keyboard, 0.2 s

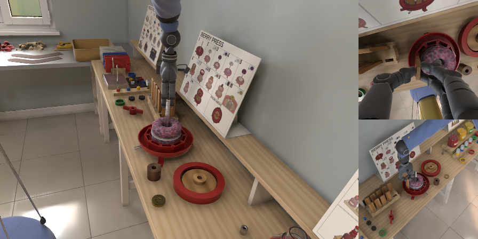R -13 484 976, 1 100 -3, 8 -3 -100, 7, tips 0 -15 176, 15 14 178, -15 14 178. Base. Camera 1452, 4 50 86, 100 -8 0

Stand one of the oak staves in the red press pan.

> r1 thumb 0 -12 4 index 0 10 3 middle 0 11 3
